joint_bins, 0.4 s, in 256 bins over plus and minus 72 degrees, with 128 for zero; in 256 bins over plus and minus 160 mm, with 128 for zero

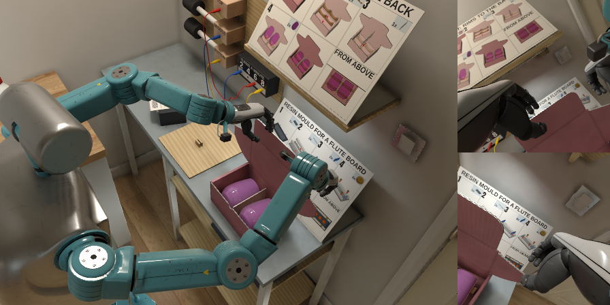R joints 82 29 -39 62 47 -86 26, 675 -284 272, -7 15 -99, 99 -12 -8, 30, tips 15 25 124, 21 69 125, 4 69 125. L joints 107 2 -83 76 43 -74 81, 628 -90 376, 37 -20 -91, -93 -1 -38, 30, tips 15 -24 124, 21 -69 125, 4 -69 125. Torso joints 306. Base. Camera 75 -705 1204, 39 55 -74, 83 -56 2

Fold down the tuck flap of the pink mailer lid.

129 127 128 127 127 128 128 79 128 128 128 128 128 128 128 128 128 127 125 129 115 129 135 120 80 128 128 128 128 128 128 128 128 128 128 128 128 128
